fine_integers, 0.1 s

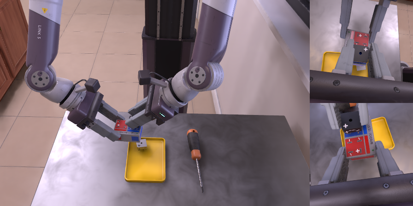R 527 -117 120, 2 73 -68, 100 -3 0, 49. L 523 -71 157, -7 -71 -70, -100 4 6, 28. Camera 1011 16 660, -74 -5 -67, -8 100 1
52710,-11708,11988,-17689,-17104,-7707,4933,52282,-7056,15710,17246,-17430,6542,2764

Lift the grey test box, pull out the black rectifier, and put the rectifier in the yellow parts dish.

52700,-11639,11866,-17720,-17199,-7602,3952,52200,-6918,16010,17252,-17598,6837,7
